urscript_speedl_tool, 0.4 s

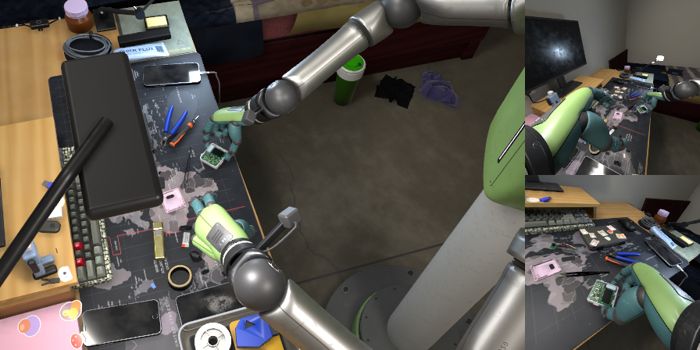R -31 1125 811, -22 91 -36, -84 1 54, 27, tips 15 18 124, 16 75 125, 6 44 65, -10 41 58, -21 40 52. L 3 887 498, 18 78 60, 83 21 -52, 71, tips 15 -4 125, 24 -90 126, 6 -90 126, -10 -41 66, -22 -39 59. Camera 1144, 6 83 55, 100 -7 0

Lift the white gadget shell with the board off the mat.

speedl(in_tool([0.067, -0.053, -0.107, 0.06, 0.02, -0.40]), a=5) # right
rq_move(223) # right
set_thumb([0.000, 0.000, 0.000]) # right
set_index([0.000, 0.000, 0.000]) # right
set_middle([0.000, 0.001, -0.004]) # right
set_ring([-0.001, 0.002, -0.002]) # right
set_little([0.000, 0.000, 0.000]) # right
speedl(in_tool([0.024, 0.027, -0.020, -0.12, 0.88, -0.12]), a=5) # left
rq_move(64) # left
set_thumb([0.000, 0.000, 0.000]) # left
set_index([0.000, 0.000, 0.000]) # left
set_middle([0.000, 0.000, 0.000]) # left
set_ring([0.000, 0.000, 0.000]) # left
set_little([0.000, 0.000, 0.000]) # left
